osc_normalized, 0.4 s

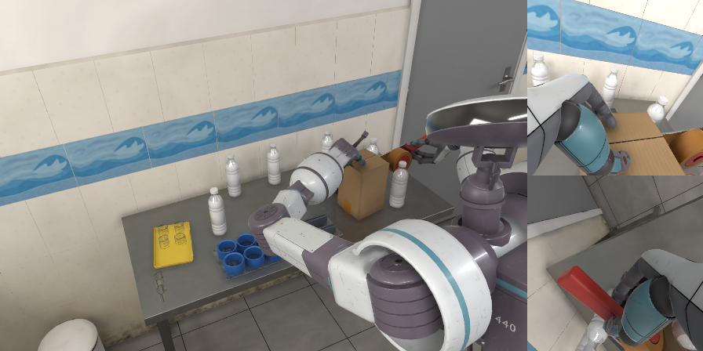R 765 -678 1013, 92 36 -11, -6 -15 -99, 16, tips 20 39 153, 29 74 153, 6 76 153. L 779 -356 1061, 0 -71 -71, -100 0 0, 27, tips 23 -25 153, 22 -90 155, 9 -54 85. Base. Camera -289 642 1942, 74 -39 -55, -50 -87 -5

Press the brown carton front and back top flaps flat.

[0.000, 0.002, 0.149, 0.024, 0.010, 0.002, 0.99, 0.009, 0.002, -0.005, 0.000, 0.000, 0.000, 0.000, 0.000, 0.000, 0.000, 0.000, 0.000, 0.000, 0.000, 0.000, 0.46, -0.001, 0.009, 0.001, -0.001, -0.006, -0.001, 0.000, 0.000, 0.024, 0.000, 0.000, 0.000]
